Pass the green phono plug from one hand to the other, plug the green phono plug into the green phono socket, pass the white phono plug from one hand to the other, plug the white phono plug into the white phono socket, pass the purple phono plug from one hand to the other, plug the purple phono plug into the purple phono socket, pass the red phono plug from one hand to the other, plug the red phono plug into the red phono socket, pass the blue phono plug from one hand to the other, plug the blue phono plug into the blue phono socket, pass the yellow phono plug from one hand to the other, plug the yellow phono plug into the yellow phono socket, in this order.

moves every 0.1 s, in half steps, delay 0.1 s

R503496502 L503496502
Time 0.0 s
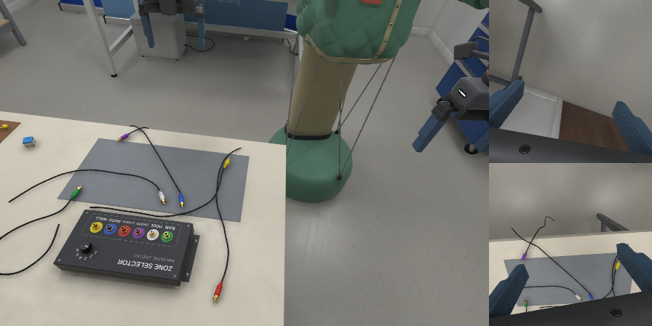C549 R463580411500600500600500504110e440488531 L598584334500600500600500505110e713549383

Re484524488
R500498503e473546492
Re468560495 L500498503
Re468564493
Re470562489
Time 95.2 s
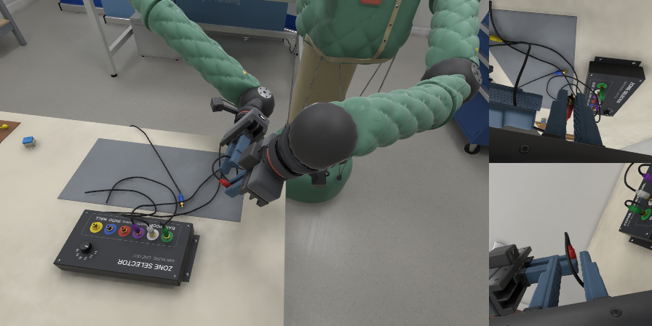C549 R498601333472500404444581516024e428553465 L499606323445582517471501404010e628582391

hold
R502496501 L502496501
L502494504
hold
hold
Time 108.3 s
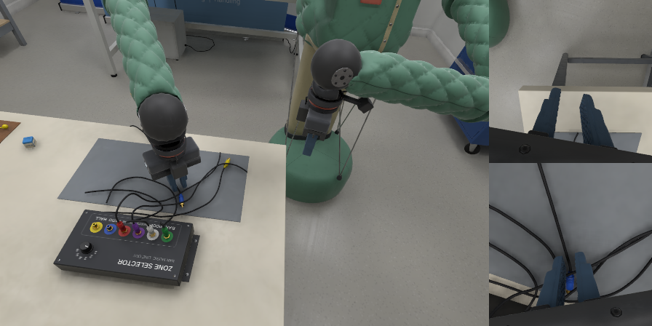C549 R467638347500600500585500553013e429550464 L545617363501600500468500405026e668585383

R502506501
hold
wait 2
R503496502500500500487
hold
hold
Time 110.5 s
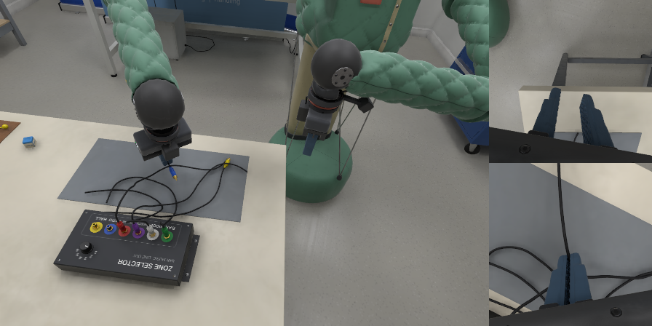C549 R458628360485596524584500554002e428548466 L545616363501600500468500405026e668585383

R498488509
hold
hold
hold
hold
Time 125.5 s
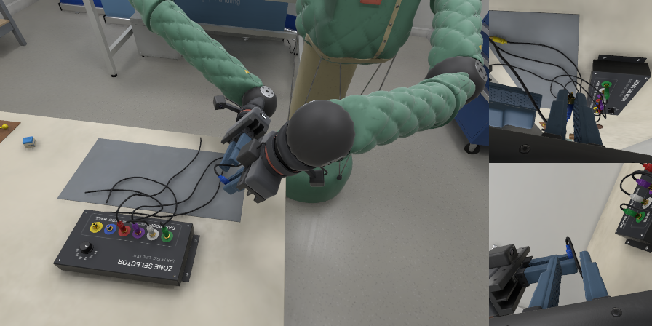C549 R497602335468500405445581519024e428553465 L498606325445582518468500405009e629581390

R502496497500500503500
R497494485503500510500
R491494473503502515500
R489494466505502514500e512490469 Le475494509
R490494467504500508500e509492472
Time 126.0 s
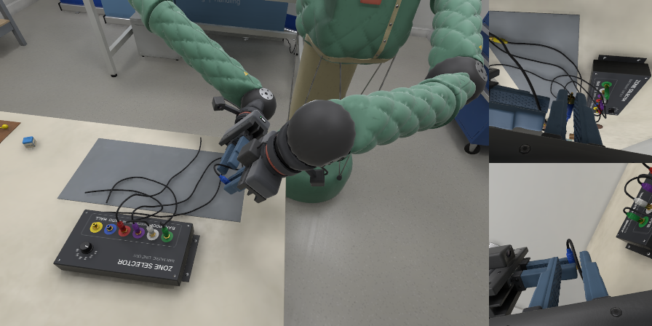C549 R496601331468499405440577520024e429553463 L498606325445582518468500405010e630581390

R493494474e510498477
R495496486499500502500e506498482
L502496504
hold
R503498502
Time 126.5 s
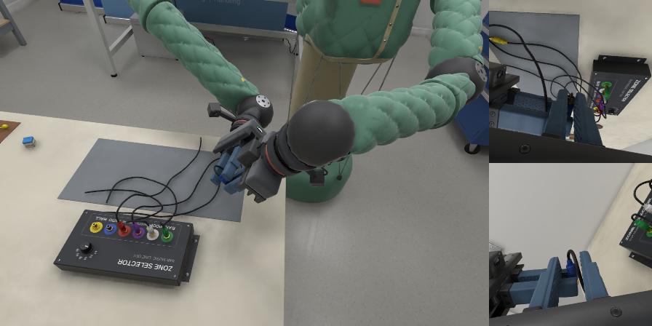C549 R494601325467499405437574521024e430551460 L498606325445582518468500405010e629581391

hold
R502496501
R502496501500500500476
hold
hold
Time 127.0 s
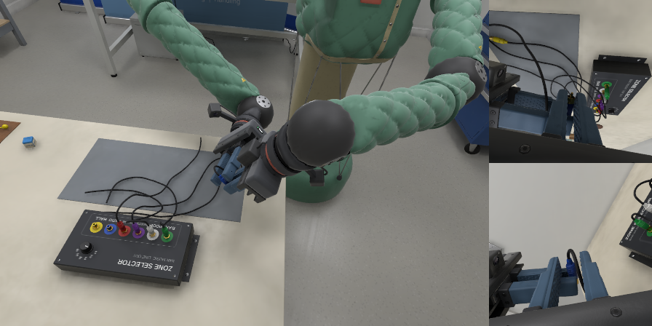C549 R494601325467499405437574521018e430551460 L498606325445582518468500405010e629581391

hold
hold
hold
hold
hold
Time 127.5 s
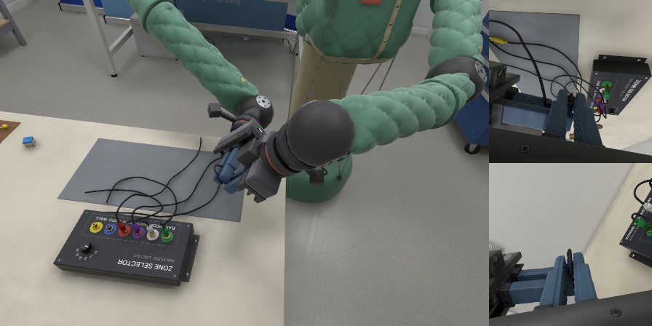C549 R494601325467499405437575521009e430551460 L498606325445582518468500405009e629581391

L503496502500500500517
hold
hold
hold
hold
L513496500
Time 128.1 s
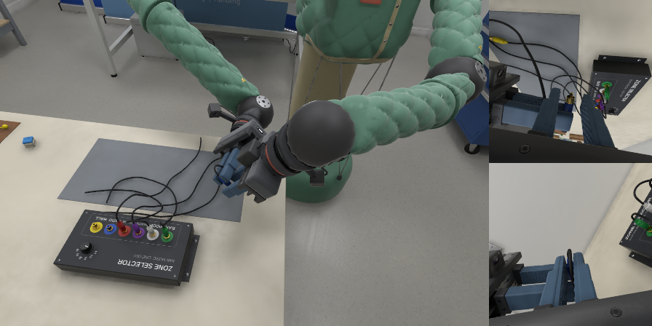C549 R494601325467499405437574521009e430551460 L498606325445582518468500405026e629581391

L525496497
L541498496491510498500
R500494503 L553500503482524496500
R482496501504500508500 L551500519469544494500
R457500497506500518500 L542500538456562491500
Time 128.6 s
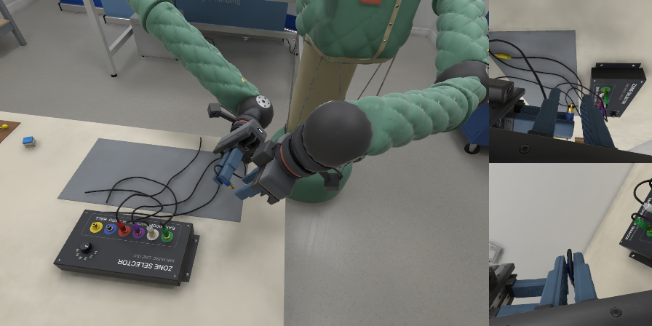C549 R494601325467499405437574521009e430551460 L506606325448584517460494408026e637582388

R428504495509500530500 L536496548451574487500
R402506492514500541500e483514545 L539498548451578485500
R393506490516500545500 L537498547457582484500
R392506489516500545500 L537498547462584480500
R395504489517500544500 L536494546466582479500
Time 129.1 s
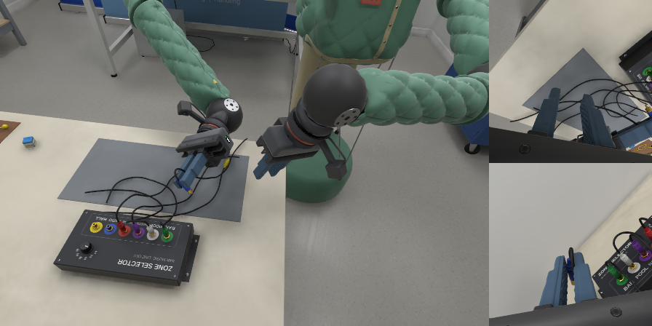C549 R470603322468499405416546529009e426554475 L517607337469595507408473471026e649577384

R393506490516500545500 L536496546469580478500
R396506490514498544500 L529496538478566483500e497480498
R402508489514500541500 L522496524487544487500e487490500
R424522481511500531500 L513498513493524492500
R455538473506500515500 L505498507498508496500
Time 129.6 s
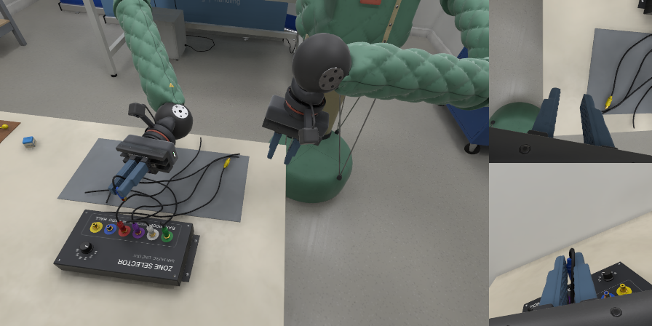C549 R444606319468500405405508532009e424555481 L524607346486599498405487530026e653571382

R480544474502500507500
R490540480
R499530489 L503494502
R501516498
hold
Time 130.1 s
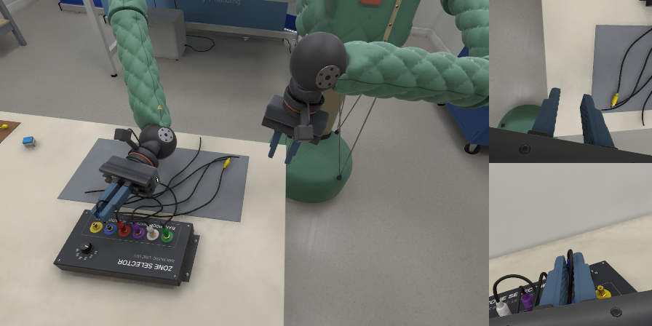C549 R436618313469500405405500531009e426555473 L524607346488599498406489533026e652570382

R503498502 L502496504
R502496501
hold
hold
R503494502
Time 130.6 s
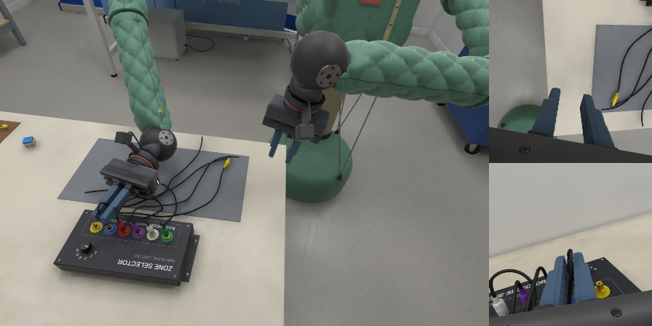C549 R437619313469500405405500531009e426556472 L525607346487599498406489533026e653570382

hold
R504492501
hold
R503494502
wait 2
R500500503
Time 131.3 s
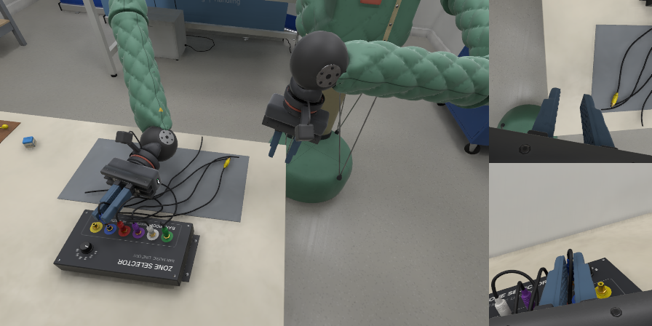C549 R437618313469500405405500531009e426556473 L525607346487599498406489533026e653570382

R500504503
R502504501499502502500
R503506502
R503508502
R500510503
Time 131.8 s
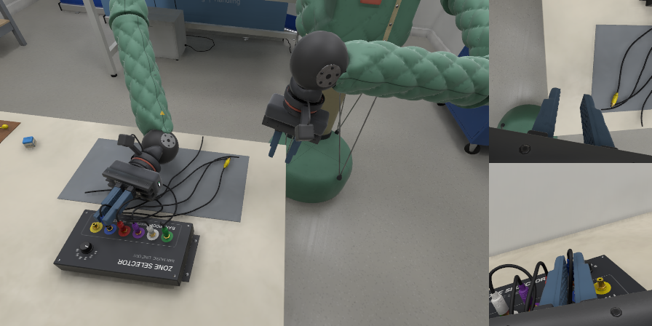C549 R437620313468499405405499532009e427556471 L525607346487599498406489533026e653570382

R500518503
R502516501
R503518502
R502520501
R502520501
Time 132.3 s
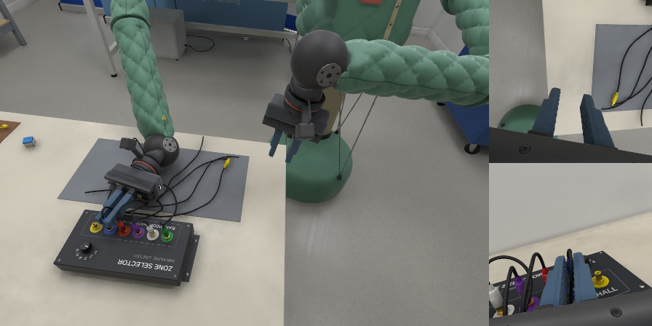C549 R437623313467498405405499533009e427557469 L525607347487599498406489533026e652570382

L500498500
hold
hold
R503506502
R503500502
R503496502
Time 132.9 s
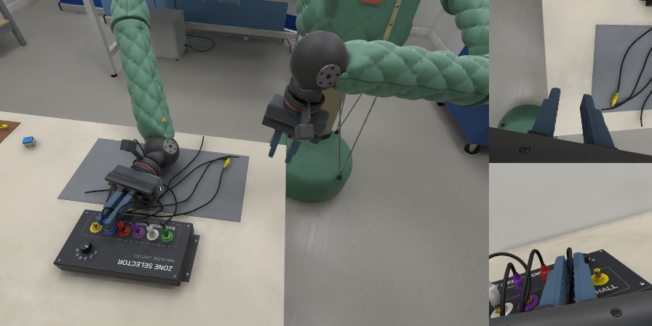C549 R437624313468497405405499532009e427557469 L524607346487599498406489533026e652571382

R503490502
hold
hold
hold
R503490502498500499510
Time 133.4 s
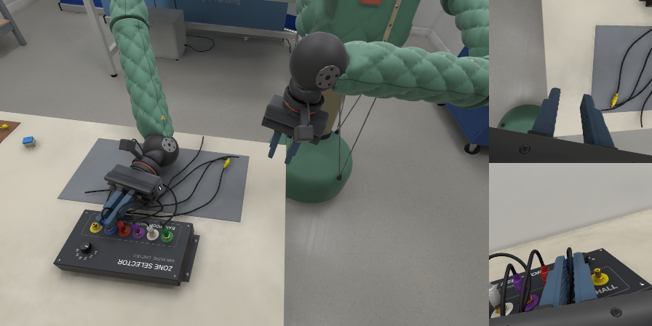C549 R437624313468500405405499532009e427557470 L524607346487599498406489533026e652570382

R503490502498500499509
hold
hold
R502498504 L500500503
R503498510 L493506509
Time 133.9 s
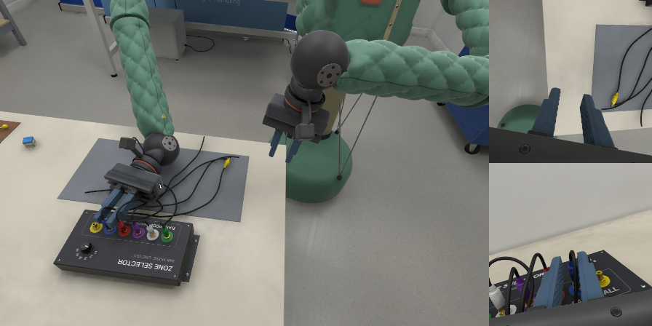C549 R437623313468499405405500532018e427557470 L525607346487599498406489533026e652570382

R507496521 L480514520
R515480542 L459528539
R522462563500500497500 L443540557500502500500
R527448579494500482500 L430550570
R531438587486500463500 L423556572
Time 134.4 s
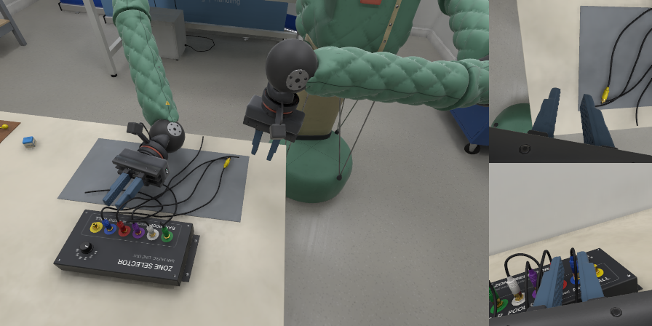C549 R440618323467500405406503533018e424557480 L514615356488599498407489534026e646574384

R534442590479500443500 L427554567500500500500
R535450591474502426500 L437548558
R537454592472502419500 L457534542500500500500
R535458585472502422500e499512576 L475518526
R528466568477502439500 L489506514
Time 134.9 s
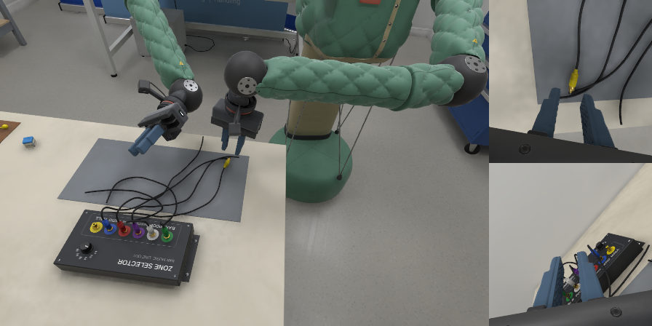C549 R450604350465500406432569525018e421558510 L497628371488599498406489534026e629581391

R518476545485500461500
R508488522493500479500
hold
hold
R502496501 L502496501
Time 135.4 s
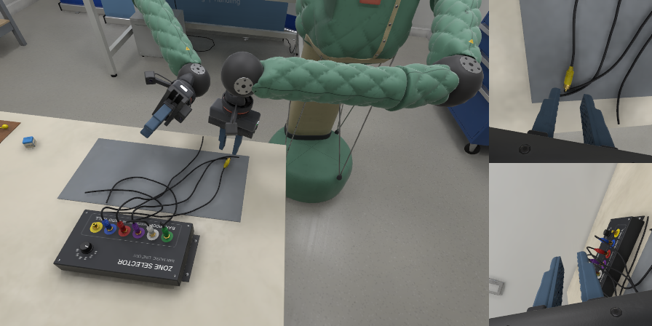C549 R452601356465501406447582520018e422559516 L496629371488599498407489534026e628581391

hold
hold
L503494502
L504494501
hold
hold
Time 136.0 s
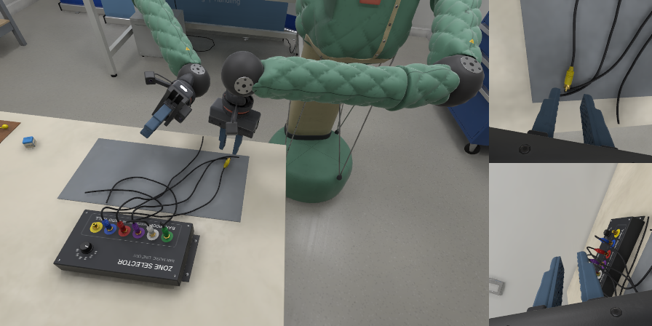C549 R452601356465500406447582520018e422559516 L496628371488599498407489534026e628581391

hold
L502514504500500500491
L502532504
L500542503
L500542503
L502528501
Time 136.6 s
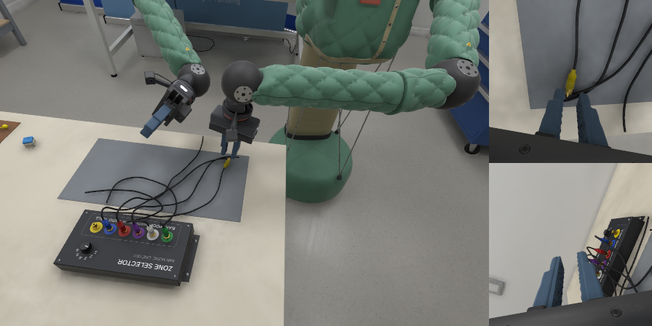C549 R452601356465500406447582520018e422559516 L496635372488599499407489534017e628584392

L503516502
hold
hold
hold
L502498501
R502496501500500500506 L502498501500500500483
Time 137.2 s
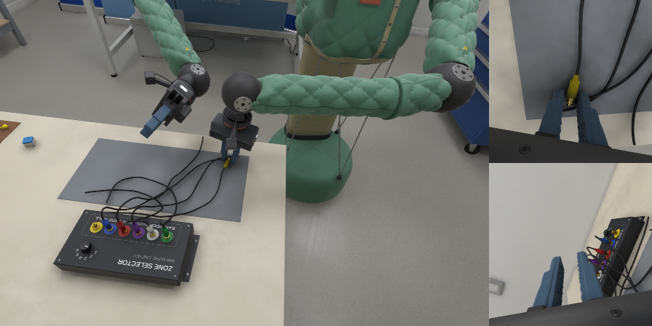C549 R452601356465500406447582520018e422559516 L496640372488599498406489534017e628586392

hold
hold
hold
L503496502
L503488502
L503476500499504502500
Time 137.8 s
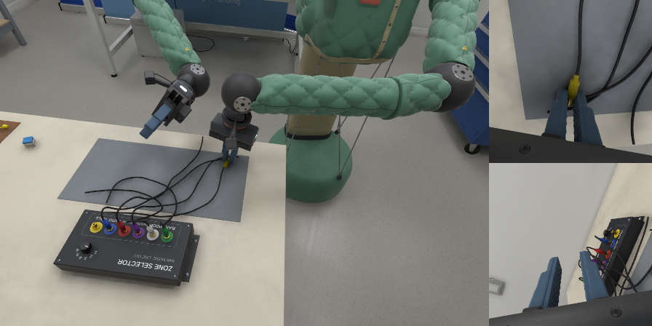C549 R452602356465501406447582520024e422559516 L496639372488599499406489534009e628586392

R502494504 L502452491499516504500
R505494504 L502432478498532509500e497482498
R516496500 L502420458498554516500
R529498492 L503424441497574523500
R551498484498500499500 L504434427492580527500e513456487
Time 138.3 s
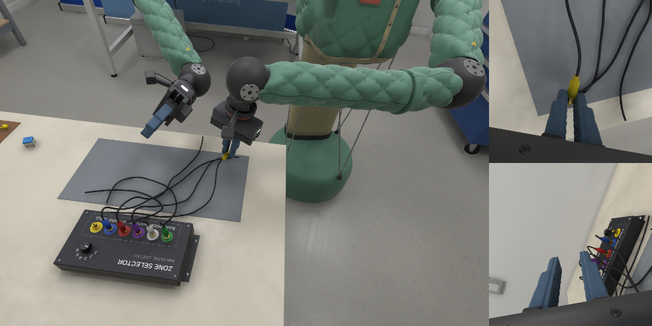C549 R453601356465500406447582520024e422559515 L496626367481598501418484555009e631581390

R573498478 L505446422488578529500e510460490
R588496475498500499500 L505454422485576532500e497488498
R597498474500500497500 L503462424483572532500
R600498469500500497500 L505464422480568532500
R600498466500500497500 L506462424478566531500
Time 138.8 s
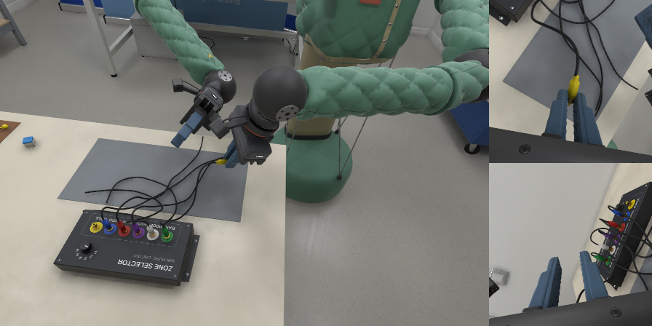C549 R473602350465500406448583520024e422557497 L497613345460591512482479596009e636575387

R594496467498500496500e522490380 L505466428477562530500
R580496466e525486390 L503472444479548527500
R558494464498500499500 L504480465485532519500
R532496472 L504488485491516508500
R512496481
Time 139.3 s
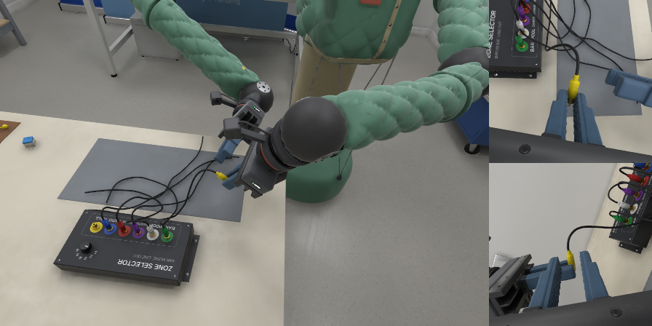C549 R495602339465500406450585519024e427554469 L498606328447582520533498594010e632574388

hold
hold
R502496501
hold
hold
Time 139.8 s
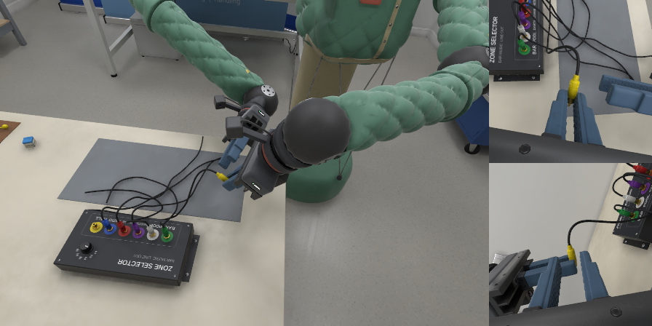C549 R496602337465500406450585519024e428554465 L498606327447582520535500594010e631573388

R503496502 L503496502
R501496496498500499500
R496496482
R492498471
R491498465
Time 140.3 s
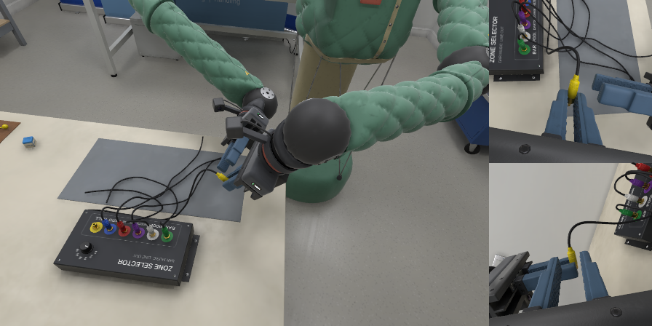C549 R496602334465500406451585518024e429554464 L498606327447582520535500594010e631573388

R489496469
R492496478 L502494504
R497496490
R501496498
R502496501
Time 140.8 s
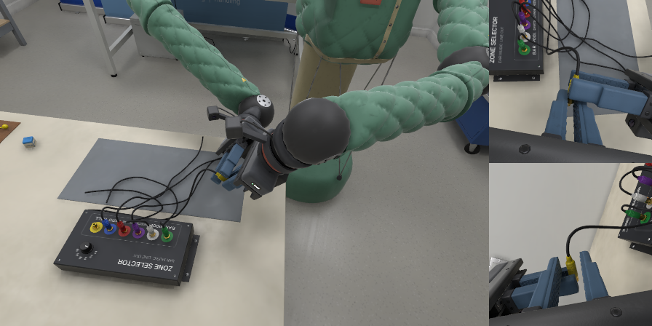C549 R493602327465500406451585518024e430554461 L497606327447582520535500594010e631573388

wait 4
R500498503
hold
hold
hold
R502496501500502500476
hold
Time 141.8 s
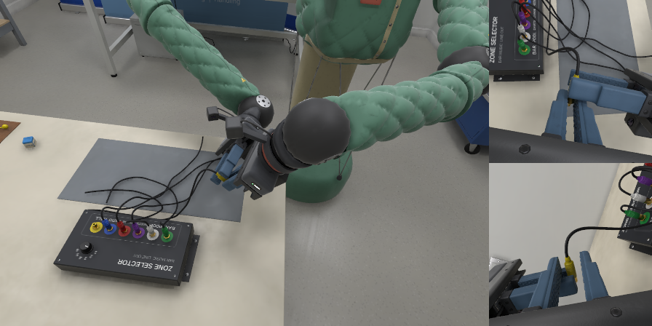C549 R493603327465500406451585518024e430554461 L498606327447582520535500594010e631573388

hold
hold
hold
hold
hold
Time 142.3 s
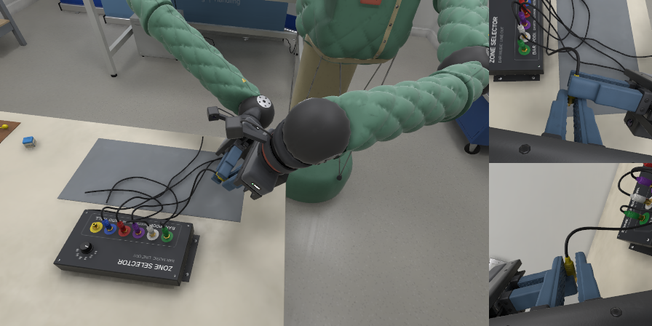C549 R493602327464500407451585519009e430554461 L497606327447582520535500594010e631573388

hold
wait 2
L503496502499500502517
hold
L503494502500500500500
hold
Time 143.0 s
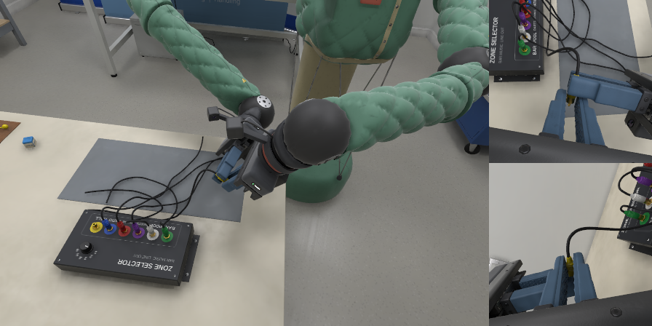C549 R493603327464500407451585519009e430554461 L498606327446582520535500594024e632574388

hold
hold
L507498501
L517498498
L535496491
L556496483
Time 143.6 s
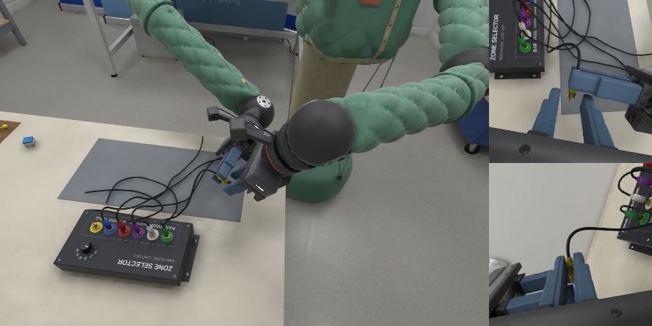C549 R493603327464500407451585519009e430554461 L500606326446582520535500594026e633574388

R494496501500500503500 L575496475
R478498498504500511500 L586496471
R451500497507500523500 L575494475
R421500494513500535500e486498535 L554494483
R401502491517500544500e485496539 L529496492
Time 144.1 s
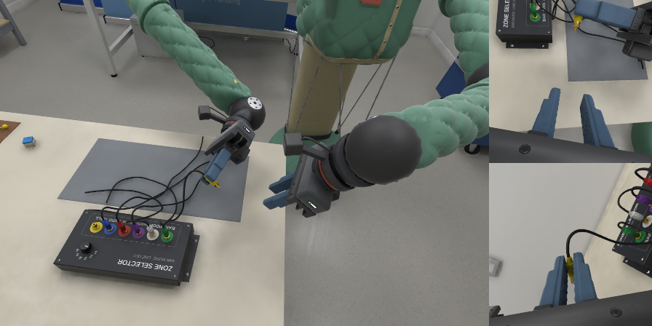C549 R482603326464500407438575524009e428554467 L520605319446582520535500594026e651577383

R393502490517500546500e488500539
R392504489517500549500e493510538
R395504489517500549500 L503496502
R395502489519500548500
R393502490517500549500
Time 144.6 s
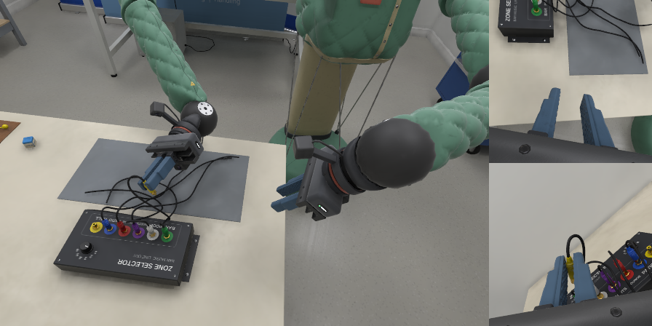C549 R456605322465499406414540532009e425555478 L521606318446582520535500594026e652577383

R396504490517500546500 L503496502
R407510486515500539500
R429522480509500530500
R454536474506500518500
R477544474504502508500e514500437
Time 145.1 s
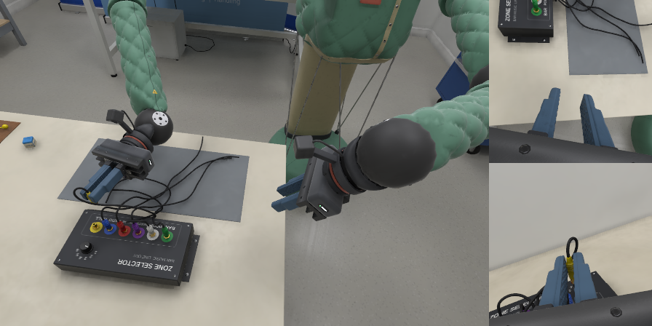C549 R431610317465499406406502535009e424556482 L521605318446582520535500594026e652577383

R492538481e515502438
R496526492e512504456
R500516500e509502466
R502504504 L502494504
hold
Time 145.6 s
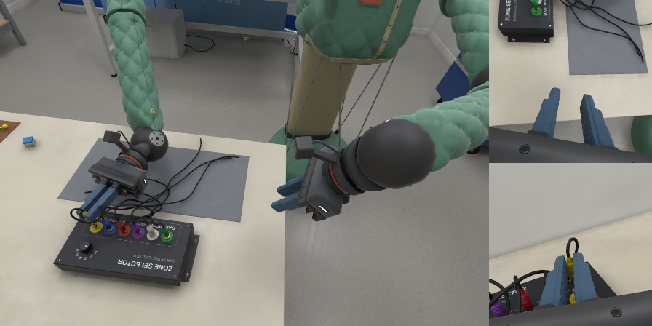C549 R429619314465499406406500535009e426556474 L521606318446582520535500594026e652577383

hold
hold
R503496500
hold
hold
L501496506
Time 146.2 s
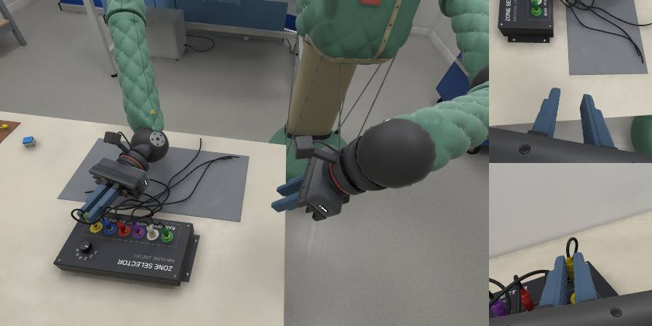C549 R429619313465499406406500535009e426556473 L521605318446582520535500594026e652577383

hold
hold
L502498501
hold
hold
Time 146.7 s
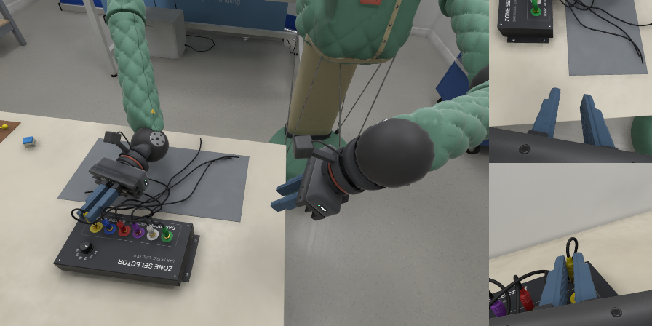C549 R429619313465499406406500535009e426556474 L521606319446582520535500594026e652577383

R502498504499500502500
R502502504
R503506502e506512482
R502506501e507516478
R500510503
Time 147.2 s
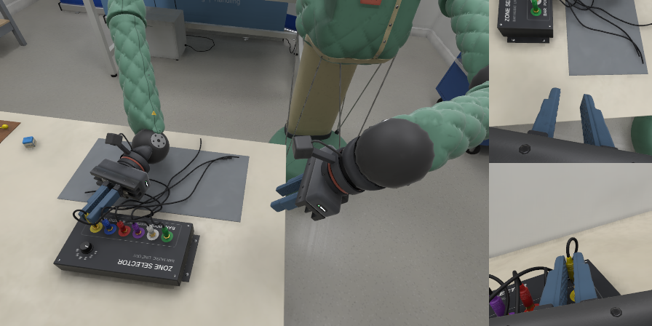C549 R429621314465499406406500535009e426557473 L521606319446582520535500594026e652577383

R503510502
R502514501
R502518501
R502520501
R502522501
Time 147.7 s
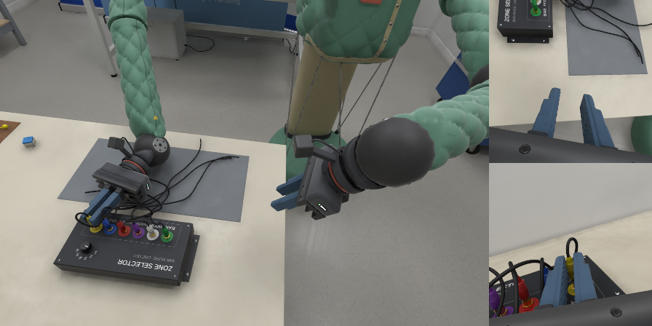C549 R429623314464497407407500536009e426558472 L521605319446582520535500594026e652577383

hold
R502516501
hold
hold
R503508502
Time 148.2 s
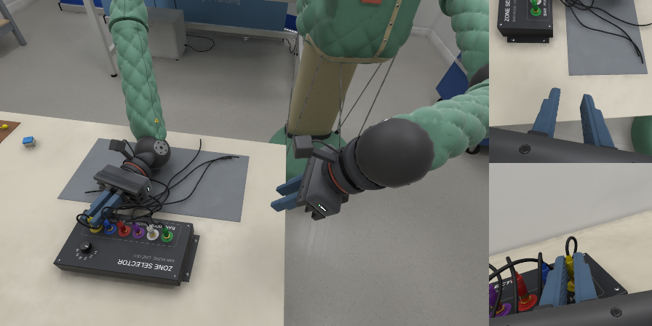C549 R429625314464496407407500536009e427559470 L521606319446582520535500594026e651577383

R503502502
R503498502
R503494502
R503492502503498500500
hold
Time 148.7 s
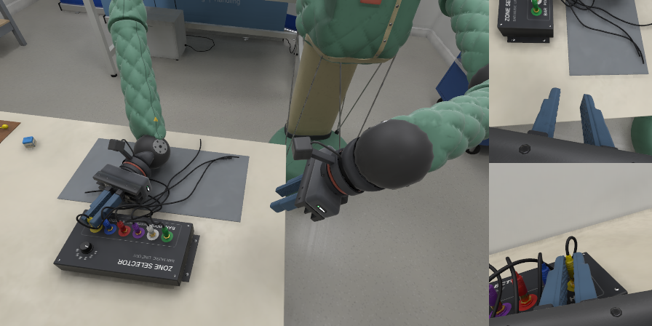C549 R429625314465498407406500535009e427558471 L521606318446582520535500594026e651577383

hold
R503492502500500500510
R503492502500500500509
hold
L503496502
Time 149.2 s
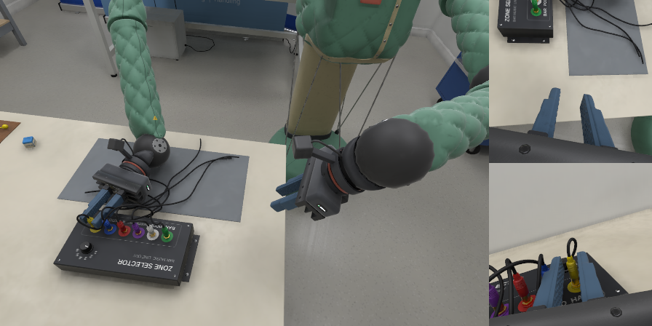C549 R429624313465499406406500535018e426558472 L521606319446582520535500594026e652577383

R500498503
R503498510
R508494519
R516480538
R521464557
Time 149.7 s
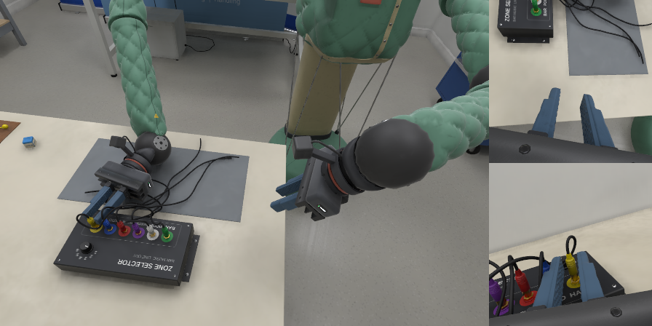C549 R430624316465499406406500535018e426558474 L521606318446582520535500594026e652577383

R516440574
R510422584 L502496504
R498416584
R490416578e493502596
R490436558e499508570
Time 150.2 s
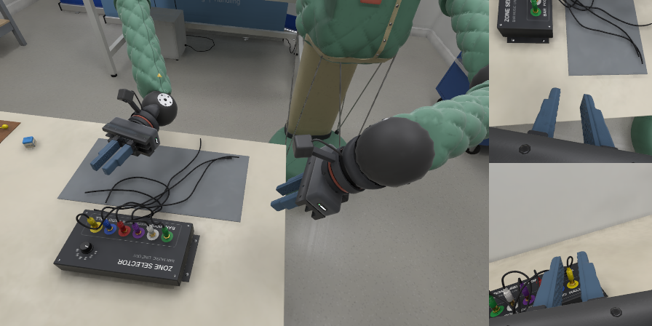C549 R432604339465499406406500535018e421557505 L521605319446582520535500594026e652577383

R493460538
R496478518 L503496500
R501492506
hold
hold
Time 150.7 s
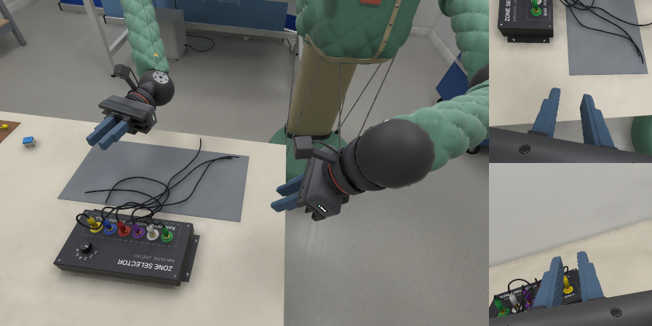C549 R431599344465499406406500535018e421558512 L521606318446582520535500594026e652577383

L502496504
R500494503
R500496503
hold
hold
